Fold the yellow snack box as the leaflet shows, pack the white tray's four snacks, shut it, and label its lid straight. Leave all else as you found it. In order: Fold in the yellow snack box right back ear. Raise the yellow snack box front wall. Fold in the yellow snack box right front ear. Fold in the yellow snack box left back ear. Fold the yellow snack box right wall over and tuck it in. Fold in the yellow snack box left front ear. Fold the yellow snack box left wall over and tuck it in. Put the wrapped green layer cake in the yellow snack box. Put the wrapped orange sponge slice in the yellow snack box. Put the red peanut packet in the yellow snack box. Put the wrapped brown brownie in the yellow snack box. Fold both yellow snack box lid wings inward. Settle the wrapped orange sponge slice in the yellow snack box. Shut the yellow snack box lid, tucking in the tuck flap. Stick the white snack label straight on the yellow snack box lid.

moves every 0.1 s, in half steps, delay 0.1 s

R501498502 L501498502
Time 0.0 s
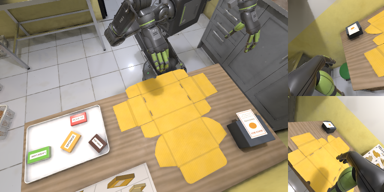C563 R515608353500600500559500419096t515488623i521606624m504606625r487607622l472604602e463617401 L615611383501600501441500580096t515512623i521394624m504394625r487393622l472396602e653583457

B499498499
B498491496
B496482491
B494474487
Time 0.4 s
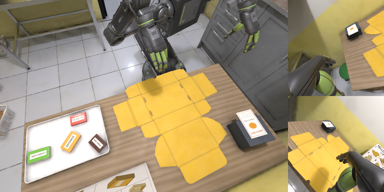C563 R513608352500600500559500419096t515488623i521606624m504606625r487607622l472604602e461617401 L613611382500600501441500581096t515512623i521394624m504394625r487393622l472396602e651583456

B493466484
B491458480
B489453477
B488449475
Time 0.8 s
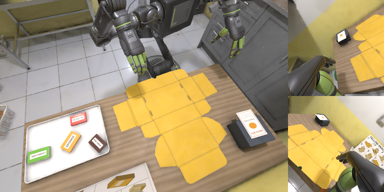C563 R489608348500600501554501416096t515488623i521606624m504606625r487607622l472604602e443617400 L591611373501600501446500584096t515512623i521394624m504394625r487393622l472396602e635583445

B487445474
B486443472
B486442472
B487443472
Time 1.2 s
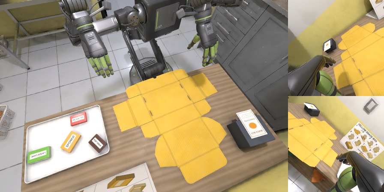C563 R450608345500600501546500411096t515488623i521606624m504606625r487607622l472604602e406617401 L553611360501600501454500589096t515512623i521394624m504394625r487393622l472396602e602583427

B487445473
B488449475
B489453477
B491459480
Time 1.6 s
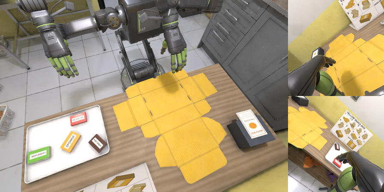C563 R420609345501600501540500408096t515488623i521606624m504606625r487607622l472604602e383617404 L525611353501600501460500592096t515512623i521394624m504394625r487393622l472396602e581583418

B492465483
B494473487
B496482491
B498491496
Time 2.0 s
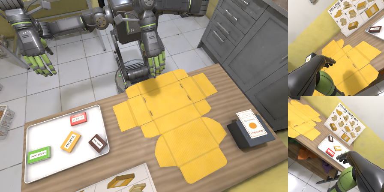C563 R400608347501600500535500406096t515488623i521606624m504606625r487607622l472604602e364616407 L505611349501600501464500593096t515512623i521394624m504394625r487393622l472396602e562583410

hold
hold
hold
hold
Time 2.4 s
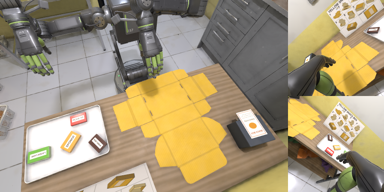C563 R399608347500600500535500406096t515488623i521606624m504606625r487607622l472604602e361616408 L504611349501600501465500594096t515512623i521394624m504394625r487393622l472396602e560583410

hold
hold
hold
hold
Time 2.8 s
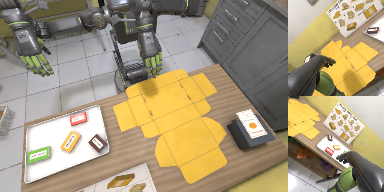C563 R399608347500600501535500406096t515488623i521606624m504606625r487607622l472604602e361617408 L503611349501600501465500594096t515512623i521394624m504394625r487393622l472396602e559583409

R501492502 L501494502
R501480502e500486500 L499482502e496482499
R502468501e501474498 L499468502e496468499
R502464501e501470498 L501464502e498464499
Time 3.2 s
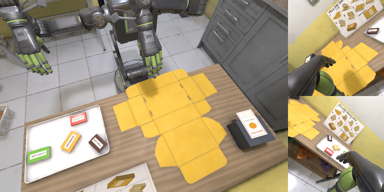C563 R399605347500600500535500406096t515488623i521606624m504606625r487607622l472604602e361615408 L503609349501600501465500594096t515512623i521394624m504394625r487393622l472396602e559582409

R501474502e500480500 L504474501e499476498
Le497490497
L501498502
hold
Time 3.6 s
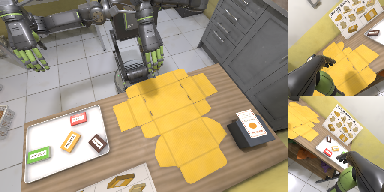C563 R399602347500600501535500406096t515488623i521606624m504606625r487607622l472604602e361610408 L503605349501600501465500594096t515512623i521394624m504394625r487393622l472396602e559577409

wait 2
Lt501500500i500499500
Lt524485503i501491496m500495499r500499500
Lt552455494i502480490m500483497r499490497l499497498
Lt558426475i505465476m500470490r498479491l496495496
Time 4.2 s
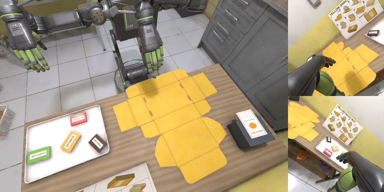C563 R399602347500600501535500406096t515488623i521606624m504606625r487607622l472604602e361610408 L503604349501600501465500594096t529505625i521391623m504391625r487392621l472396602e559577409

Lt529411456i505468475m500463481r496475486l491488490
Lt494426458i503482483m501476486r496475481l489482483
Lt480456474m501487490r497484486
Lt483482490i501498497m500493493r499489490l496492491
